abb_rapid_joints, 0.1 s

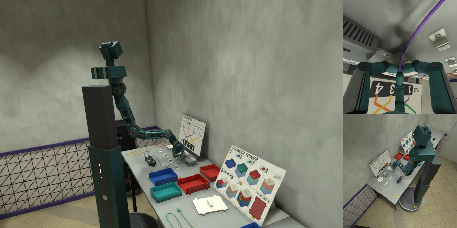R joints 56 8 82 -4 -54 -116, 382 -326 47, 55 11 -83, 23 93 28, 10, tips 0 -13 136, 13 7 136, -10 6 135. Torso joints 792. Base. Camera -1131 -1317 825, 80 56 -23, 56 -82 -6
MoveAbsJ [56.2,8.2,81.5,-4.1,-54.4,-116.3], vmax, fine, tool0;
g_MoveTo 9.6;
Set_thumb [0.0,-13.0,135.6];
Set_index [12.6,7.3,135.8];
Set_middle [-10.1,5.8,134.7];
Set_torso [791.7];
Set_base [0.0,0.0,0.0];

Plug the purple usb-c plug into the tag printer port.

MoveAbsJ [56.2,8.1,81.9,-4.1,-54.9,-116.3], vmax, fine, tool0;
g_MoveTo 0.0;
Set_thumb [0.0,-6.5,132.1];
Set_index [3.1,2.8,130.3];
Set_middle [-2.5,1.8,129.1];
